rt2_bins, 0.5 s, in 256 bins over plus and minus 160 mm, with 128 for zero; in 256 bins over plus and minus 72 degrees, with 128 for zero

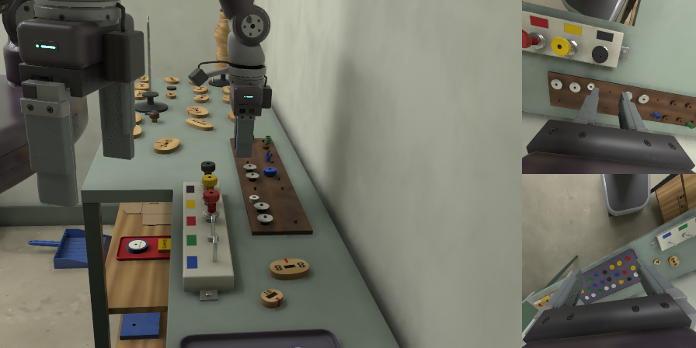R 353 -215 264, 0 0 -100, 0 100 0, 94. L 367 309 101, -1 -1 -100, -33 94 -1, 37. Base. Camera 572 -602 442, -17 91 -39, 98 20 5

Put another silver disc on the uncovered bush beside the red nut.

0 128 128 128 128 128 128 0 124 196 96 128 128 128 155 128 128 128
